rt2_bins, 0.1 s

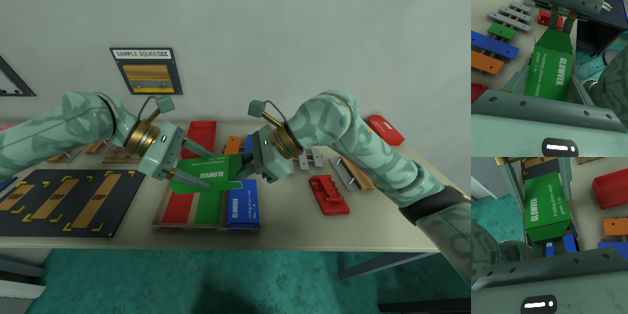R 440 6 956, 0 72 -69, 100 0 -1, 14. L 441 71 968, 1 -77 -64, -100 -1 -1, 76. Base. Camera 210 1 1238, 71 1 -71, 1 -100 0

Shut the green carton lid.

0 128 129 128 130 126 128 223 128 128 128 128 128 128 100 128 128 128
